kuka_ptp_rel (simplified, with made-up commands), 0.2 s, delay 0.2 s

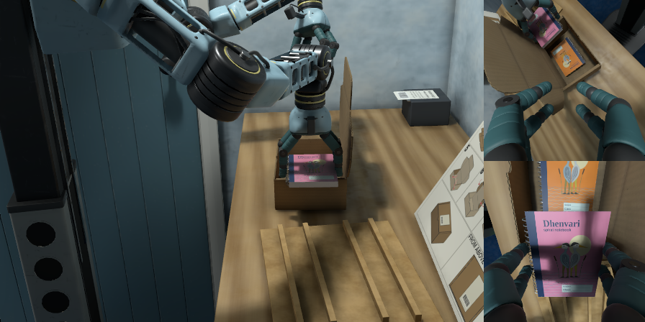R joints 47 28 -72 89 52 -85 68, 448 -101 103, 0 0 -100, 98 -19 0, 96, tips 18 -55 131, 19 57 131, -19 57 132, -19 -56 132. L joints 34 9 -3 82 45 -114 -35, 524 163 245, -5 -51 -86, -64 68 -36, 33, tips 19 24 131, 19 -25 131, -19 -24 131, -19 25 131. Torso joints 870. Base. Camera 189 -1175 610, 10 91 -40, 99 -13 -5

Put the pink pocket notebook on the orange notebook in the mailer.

R: PTP_REL {A1 1.20, A2 -8.83, A3 -0.89, A4 -10.81, A5 -1.06, A6 2.08, A7 -0.14}
R: GRIP(81.0)
L: PTP_REL {A1 3.06, A2 0.97, A3 -1.31, A4 -3.92, A5 4.01, A6 -0.35, A7 8.33}
L: GRIP(31.9)
L: SET_thumb({thumb_x 0.0, thumb_y 4.1, thumb_z 1.5})
L: SET_index({index_x 0.0, index_y -6.3, index_z 1.5})
L: SET_middle({middle_x 0.0, middle_y -5.5, middle_z 1.5})
L: SET_ring({ring_x 0.0, ring_y 6.3, ring_z 1.5})
